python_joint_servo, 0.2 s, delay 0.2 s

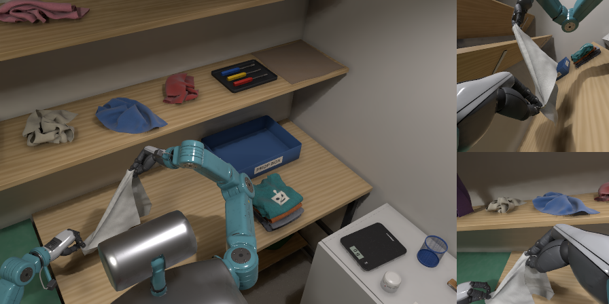R joints 94 35 -30 119 71 -99 97, 476 -101 426, 15 73 -66, 98 -20 0, 0, tips 15 44 123, 22 51 126, 4 45 125. L joints 44 47 -24 125 81 -53 -10, 476 107 202, 28 -49 -83, -40 72 -56, 0, tips 12 -45 123, 22 -49 125, 3 -46 124. Torso joints 263. Base. Camera -441 179 1311, 63 -43 -65, -54 -84 4
right.servo_j([1.634, 0.606, -0.522, 2.076, 1.238, -1.735, 1.698])
right.gripper.move(0.000)
right.move_thumb(0.015, 0.044, 0.123)
right.move_index(0.022, 0.051, 0.126)
right.move_middle(0.004, 0.045, 0.125)
left.servo_j([0.771, 0.822, -0.420, 2.185, 1.411, -0.919, -0.181])
left.gripper.move(0.000)
left.move_thumb(0.012, -0.045, 0.123)
left.move_index(0.022, -0.049, 0.125)
left.move_middle(0.003, -0.046, 0.124)
torso.move(0.263)
base.move(0.000, 0.000, 0.000)

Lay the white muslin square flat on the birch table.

right.servo_j([1.635, 0.606, -0.521, 2.074, 1.239, -1.736, 1.698])
right.move_thumb(0.020, 0.075, 0.106)
right.move_index(0.018, 0.025, 0.112)
right.move_middle(0.005, 0.035, 0.118)
left.servo_j([0.762, 0.809, -0.435, 2.193, 1.373, -0.909, -0.163])
left.move_thumb(0.020, -0.075, 0.107)
left.move_index(0.018, -0.025, 0.112)
left.move_middle(0.005, -0.038, 0.119)
